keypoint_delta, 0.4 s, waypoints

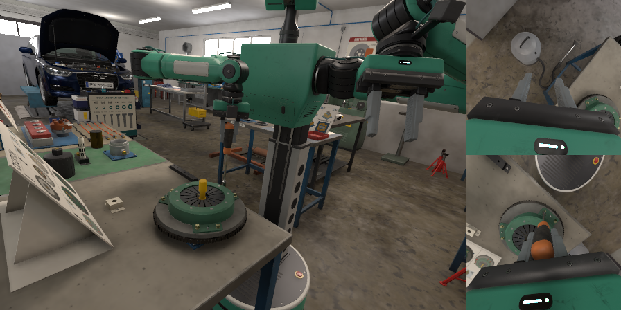R 2 198 736, -1 100 1, 100 1 9, 29. L 262 61 363, -12 88 -46, -97 0 26, 45. Base. Camera 445, 3 33 94, 100 -9 0

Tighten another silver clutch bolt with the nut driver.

R501502499529500496468499505 L500500500 B500500500
